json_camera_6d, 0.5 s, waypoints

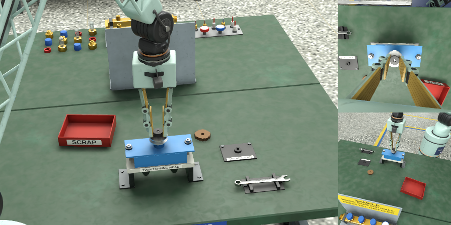R -34 45 1607, 3 83 56, -100 2 2, 28. Base. Camera 1137, -3 -82 -57
{"arm": {"position": [-0.034, 0.045, 1.607], "rotation": [-0.002, 0.564, -0.826, -1.000, 0.024, 0.020], "gripper": 0.028}, "base": [0.000, 0.000, 0.000]}

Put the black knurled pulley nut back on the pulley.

{"arm": {"position": [-0.034, 0.043, 1.606], "rotation": [-0.462, 0.511, -0.725, -0.887, -0.240, 0.395], "gripper": 0.000}, "base": [0.000, 0.000, 0.000]}
